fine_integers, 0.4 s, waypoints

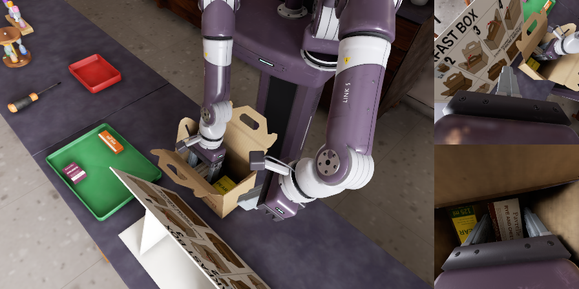R 410 70 805, 26 -2 -97, -7 -100 0, 72. L 517 307 1050, 22 -55 -81, -92 -40 1, 0. Base. Camera 815 494 1624, -48 -43 -76, -68 73 2
40951,6983,80530,31028,-1012,4035,7157,51729,30706,105020,22523,-14770,7255,0,0,0,0

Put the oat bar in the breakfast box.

40856,7186,85216,30964,-996,4049,7157,51716,30709,105019,22523,-14771,7252,10,-54,14,2
